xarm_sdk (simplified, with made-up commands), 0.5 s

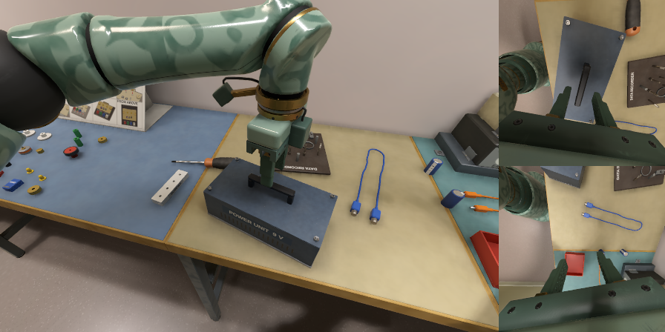R 438 -357 1126, 0 2 -100, 100 0 0, 55. L 477 -43 988, 0 0 -100, 87 -50 0, 40. Base. Head 0 43. Camera 203 0 1256, 73 0 -68, 0 -100 0
right.set_servo_cartesian([438.0, -356.6, 1126.2, 179.9, -0.9, 89.7])
right.set_gripper_position(427)
left.set_servo_cartesian([476.8, -42.8, 987.9, 180.0, -0.2, 60.3])
left.set_gripper_position(309)
base.move(0.0, 0.0, 0.0)
head.move(0.0, 43.1)

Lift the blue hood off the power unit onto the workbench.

right.set_servo_cartesian([438.2, -356.5, 1126.2, 179.9, -0.9, 89.7])
left.set_servo_cartesian([477.1, -41.6, 960.4, 180.0, -0.2, 60.3])
left.set_gripper_position(250)
